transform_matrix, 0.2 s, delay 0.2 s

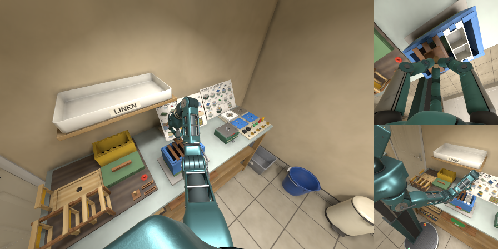R 324 510 1103, -1 0 -100, 49 -87 0, 9, tips 0 -12 152, 12 7 152, -11 6 152. Base. Head 55 42. Camera 78 69 1641, 43 61 -67, 82 -57 0
matrix: 0.869 0.495 -0.007 0.324 0.495 -0.869 -0.002 0.510 -0.007 -0.002 -1.000 1.103; gripper: 0.009; thumb: 0.000 -0.012 0.152; index: 0.012 0.007 0.152; middle: -0.011 0.006 0.152
base: 0.000 0.000 0.000
head: 0.959 0.732

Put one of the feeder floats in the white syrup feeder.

matrix: 0.869 0.494 -0.003 0.392 0.494 -0.869 0.001 0.508 -0.002 -0.002 -1.000 1.083; gripper: 0.000; thumb: 0.000 -0.008 0.150; index: 0.007 0.004 0.150; middle: -0.007 0.004 0.150
